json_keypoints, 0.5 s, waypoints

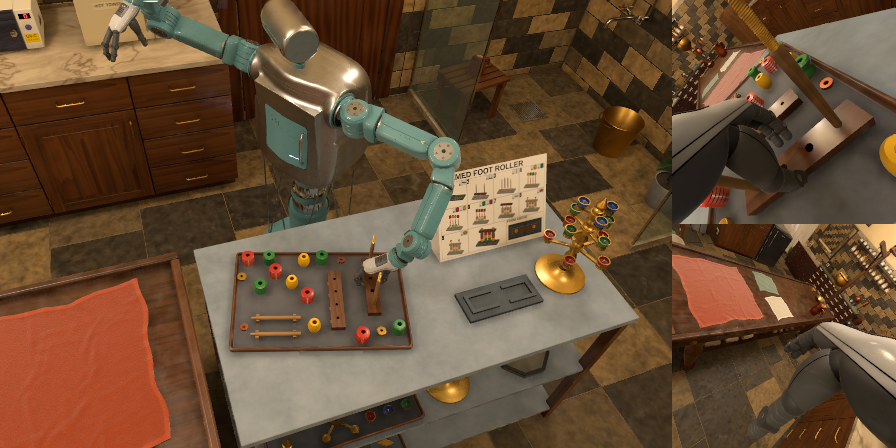R 445 -363 1315, 0 0 -100, 100 0 0, 96, tips 15 -12 123, 21 106 124, 4 106 125. L 305 538 845, 0 0 -100, -70 71 0, 45, tips 15 -17 124, 24 -77 125, 6 -78 125. Base. Camera 1230 1052 2281, -54 -39 -75, -65 76 7
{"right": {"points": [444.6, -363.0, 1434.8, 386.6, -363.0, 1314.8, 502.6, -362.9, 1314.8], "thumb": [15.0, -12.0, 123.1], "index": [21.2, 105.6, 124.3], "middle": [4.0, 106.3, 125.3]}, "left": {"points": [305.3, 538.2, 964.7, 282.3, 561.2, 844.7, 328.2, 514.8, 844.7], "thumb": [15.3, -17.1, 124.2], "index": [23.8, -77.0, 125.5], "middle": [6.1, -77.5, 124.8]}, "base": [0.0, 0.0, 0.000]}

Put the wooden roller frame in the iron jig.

{"right": {"points": [444.7, -363.0, 1434.8, 386.7, -363.0, 1314.8, 502.7, -363.0, 1314.8]}, "left": {"points": [304.8, 537.5, 947.5, 290.0, 552.5, 827.5, 319.6, 522.5, 827.5], "thumb": [17.2, -42.4, 119.1], "index": [22.6, -63.1, 123.3], "middle": [6.4, -64.3, 122.7]}, "base": [0.1, -0.1, 0.000]}
